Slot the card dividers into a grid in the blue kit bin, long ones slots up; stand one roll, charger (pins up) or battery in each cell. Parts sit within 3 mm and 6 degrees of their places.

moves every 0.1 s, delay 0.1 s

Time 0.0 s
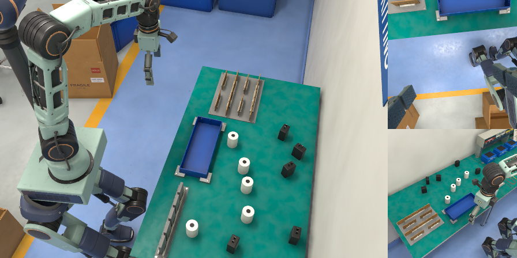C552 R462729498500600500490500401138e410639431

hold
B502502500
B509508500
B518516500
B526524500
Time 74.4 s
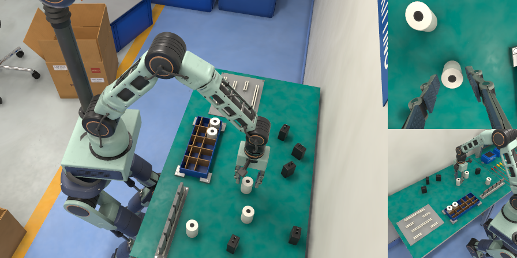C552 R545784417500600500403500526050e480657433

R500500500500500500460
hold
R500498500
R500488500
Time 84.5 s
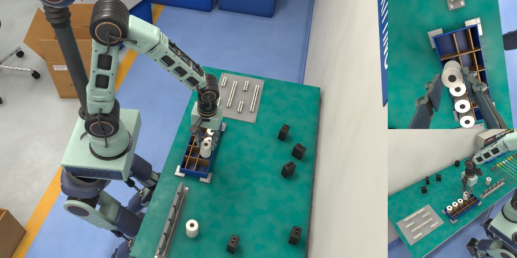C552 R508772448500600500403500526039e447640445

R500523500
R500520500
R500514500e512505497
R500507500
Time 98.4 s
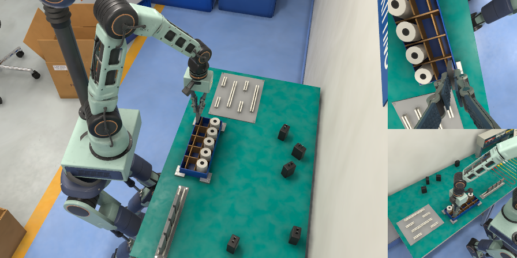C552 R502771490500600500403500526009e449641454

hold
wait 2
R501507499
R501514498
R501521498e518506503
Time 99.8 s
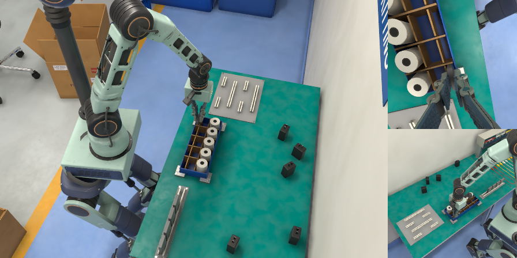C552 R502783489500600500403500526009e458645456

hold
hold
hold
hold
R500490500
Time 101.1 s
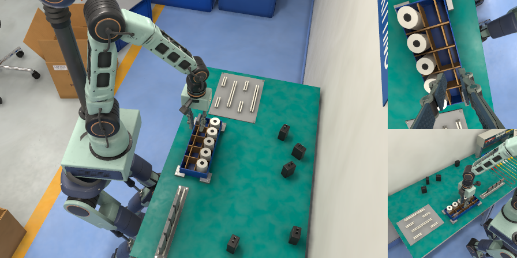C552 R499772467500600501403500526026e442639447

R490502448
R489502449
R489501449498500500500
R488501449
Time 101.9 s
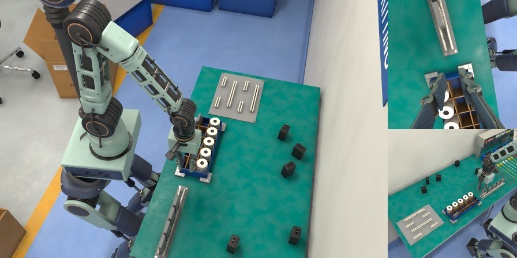C552 R490773423501600501403500526026e434638440

R484501451
R486502459
R490501470
R495501483
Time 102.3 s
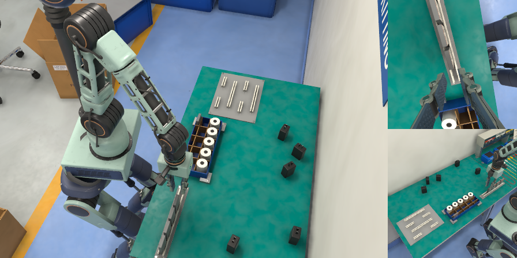C552 R484774405501600501403500526026e436638437

R498500492
hold
hold
hold
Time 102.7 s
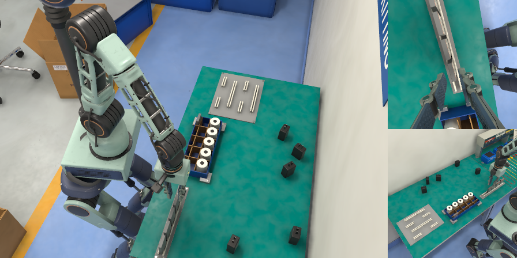C552 R482774398500600500403500526026e437638435

hold
R500510500
R500519500500501500500
R500522499
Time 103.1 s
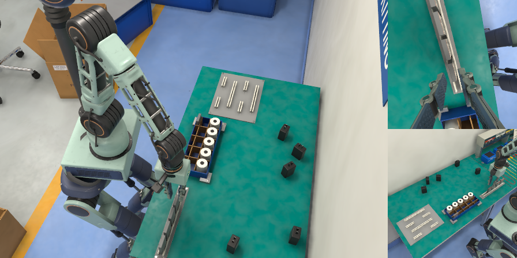C552 R482775398500600500403500526026e438639435

R500519500
R500511500
hold
hold
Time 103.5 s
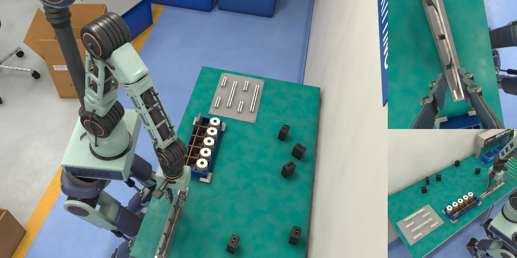C552 R482783398500600500404500527026e446641431

hold
hold
R500500500500500500474
hold
hold
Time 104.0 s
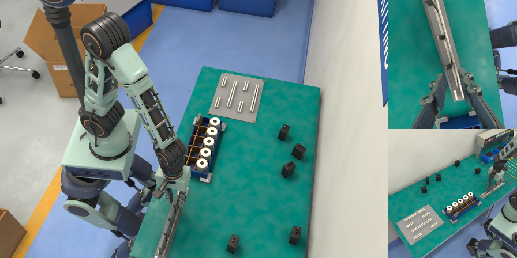C552 R482783398500600500404500527023e446641432

hold
hold
hold
R500493500
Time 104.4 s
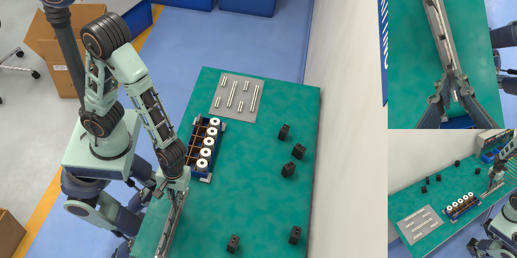C552 R482783398500600500404500527009e446641431

R500482500
R503474507
R507474520
R512481534
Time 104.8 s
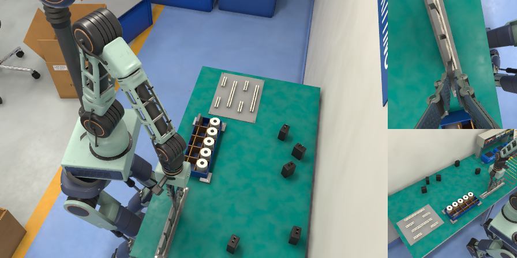C552 R482776399501600500404501527009e439639435

R515490544
R516496550
R515499552
R514500552
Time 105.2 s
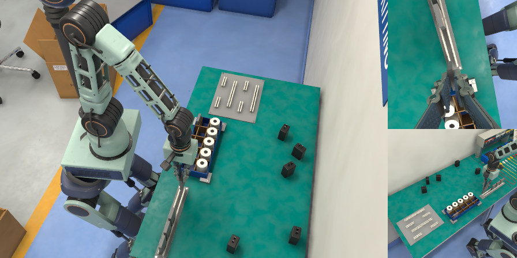C552 R488771417500600499404500527009e432638440

R513500553502499500500
R512500553
R511500552
R510500553
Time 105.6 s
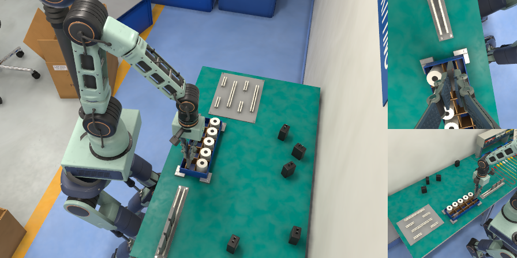C552 R493771439500600499403500526009e433638443

R509501554
R507501553
R506500552
R504500545
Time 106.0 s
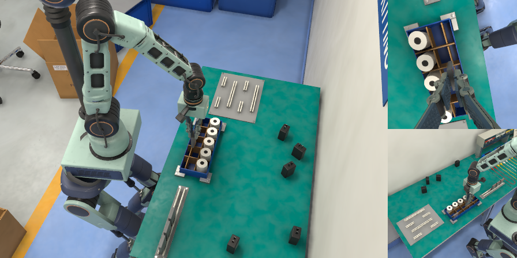C552 R497771459500600499403500526009e438638446

R503501532
R502501518
R501500508
hold
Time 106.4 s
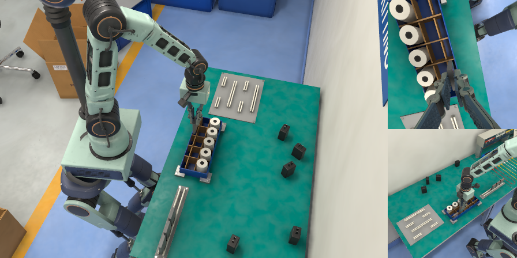C552 R498771476500600499403500526009e443639449

hold
hold
R500507499
R500515499
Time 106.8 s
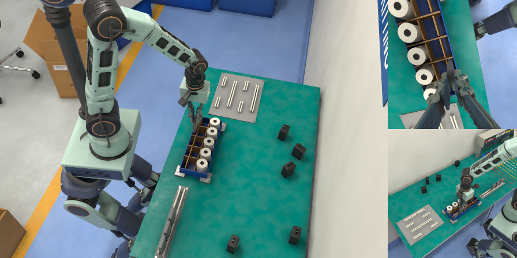C552 R498771477500600500403500526009e443639449

R500522500
R500523501
R500520500
R500514500
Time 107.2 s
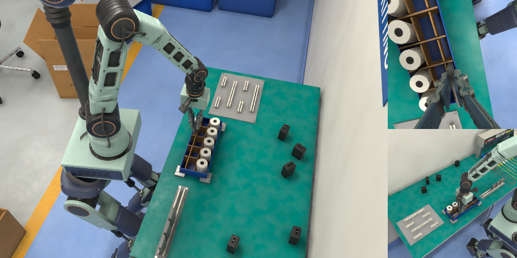C552 R498780477500600500403500526009e450641451

R500507500
R500502500
hold
hold
R500500500500500500517
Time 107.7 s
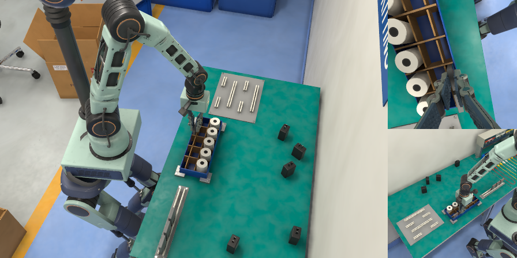C552 R498783476500600500403500526009e453642451

hold
hold
hold
hold
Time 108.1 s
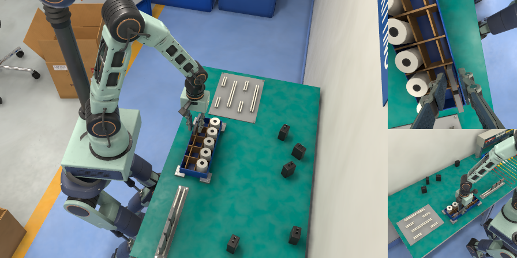C552 R498783476500600500403500526026e453642451

hold
R500491500
R500474500
R499469489
R497479470
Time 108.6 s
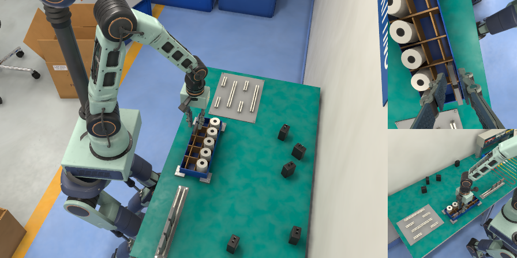C552 R499778477500600500403500526026e448641450

R496490455
R494497450
R492500448
R492501448
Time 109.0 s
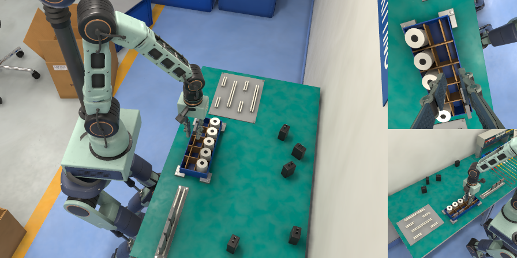C552 R496772457500600501403500526026e438638445

R491502448
R490502449
R489501449
R489501449
